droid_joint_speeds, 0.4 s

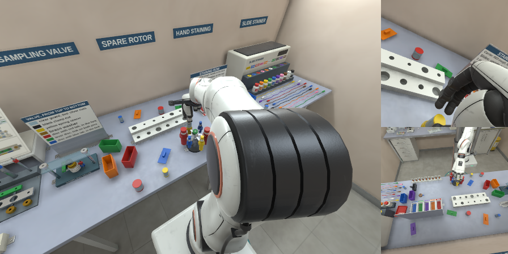R joints 27 -10 126 5 29 -23, 528 -191 174, 4 1 -100, 94 -35 4, 27, tips 21 43 176, 34 90 178, 8 91 178, -14 61 80, -31 59 72. Torso joints 433. Base. Head -32 45. Camera 10 113 702, 60 -37 -70, -52 -85 0

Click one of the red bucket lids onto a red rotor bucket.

[-0.48, 0.26, -0.25, -0.81, 0.01, 1.17, 0.59, 0.000, -0.026, 0.000, -0.001, 0.026, 0.000, 0.000, 0.023, 0.000, -0.002, -0.002, 0.022, 0.002, -0.006, 0.013, 0.000, 0.000, 0.000, 0.000, 0.00, 0.00]
